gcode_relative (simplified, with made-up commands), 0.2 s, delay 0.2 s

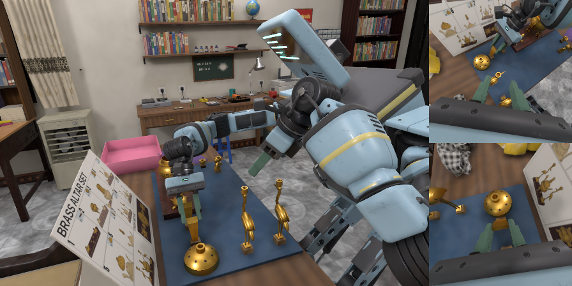R 603 32 89, 0 59 -81, 100 0 0, 33. L 446 134 266, 40 -40 -82, -71 -71 0, 40. Base. Camera 695 637 533, -26 -90 -34, -95 29 -5

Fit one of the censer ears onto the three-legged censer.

T1 G91 G1 X-0.4 Y-1.9 Z16.8 A0.0 B0.0 C0.0 S0.0
